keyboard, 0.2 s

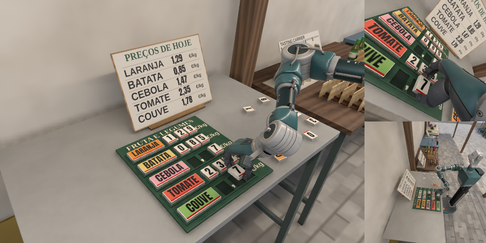R 189 593 589, 7 100 7, -62 -1 78, 41, tips 15 18 124, 23 75 125, 6 75 125, -11 43 56, -22 42 51. Base. Camera 1536, 2 58 82, 100 -3 0

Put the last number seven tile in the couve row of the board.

> f11 w1 x15
